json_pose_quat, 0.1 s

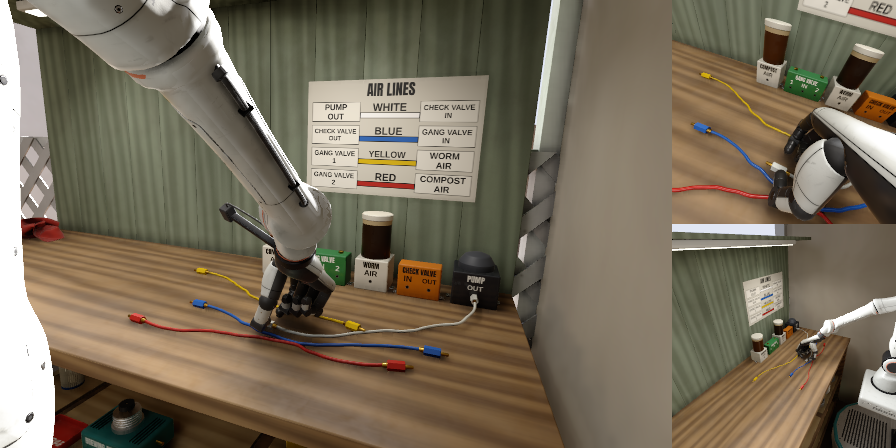R 567 111 8, -4 35 -93, 100 -4 -6, 18, tips 24 39 155, 24 94 157, 9 62 106, -14 57 94, -30 55 84. Base. Camera 1 -210 329, 93 32 -19, 34 -94 4
{"arm": {"position": [0.567, 0.111, 0.008], "rotation": [0.145, -0.712, -0.678, -0.109], "gripper": 0.018, "thumb": [0.024, 0.039, 0.155], "index": [0.024, 0.094, 0.157], "middle": [0.009, 0.062, 0.106], "ring": [-0.014, 0.057, 0.094], "little": [-0.030, 0.055, 0.084]}, "base": [0.000, 0.000, 0.000]}

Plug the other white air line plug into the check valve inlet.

{"arm": {"position": [0.564, 0.111, 0.006], "rotation": [0.144, -0.715, -0.675, -0.109], "index": [0.024, 0.094, 0.156]}}
